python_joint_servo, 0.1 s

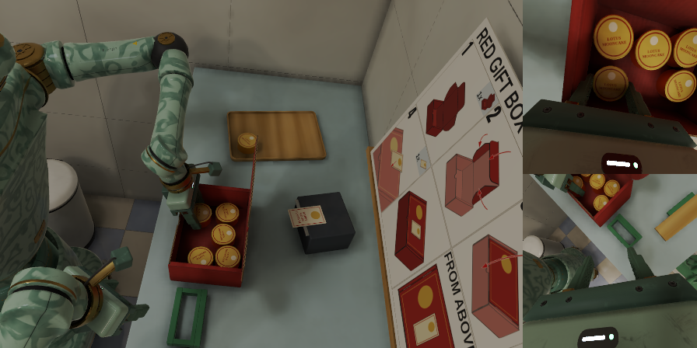R joints 80 58 -25 123 -124 126 -44, 476 -239 199, 25 44 -86, 87 -50 0, 61. L joints 114 23 -101 110 -135 96 61, 540 59 26, 31 1 -95, 3 -100 0, 55. Torso joints 166. Base. Camera 660 -527 919, 2 63 -77, 99 9 9
right.servo_j([1.392, 1.017, -0.442, 2.145, -2.165, 2.206, -0.775])
right.gripper.move(0.061)
left.servo_j([1.987, 0.410, -1.755, 1.917, -2.348, 1.671, 1.073])
left.gripper.move(0.055)
torso.move(0.166)
base.move(0.000, 0.000, 0.000)

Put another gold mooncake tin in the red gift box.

left.servo_j([1.988, 0.411, -1.755, 1.919, -2.347, 1.671, 1.072])
left.gripper.move(0.070)
